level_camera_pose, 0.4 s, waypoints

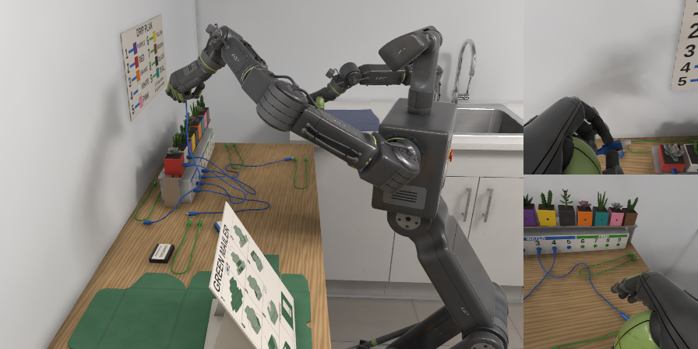R 165 565 1708, -27 91 -33, -77 0 64, 96, tips 15 -12 123, 21 106 124, 4 106 125, -13 107 122, -28 104 102. L -218 380 1339, -13 90 41, 96 1 29, 1, tips 18 -35 106, 19 -56 107, 7 -45 63, -10 -43 56, -22 -42 51. Base. Camera 764, 0 41 91, 100 1 0
R541641677473591467423500564096t500500500i500500500m500500500r500500500l500500500 L446595585487590541596501529001t500500500i500500500m500500500r500500500l500500500 B500500500

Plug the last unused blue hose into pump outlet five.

L482590583489590541596500527000t501490494i502510494l501500500
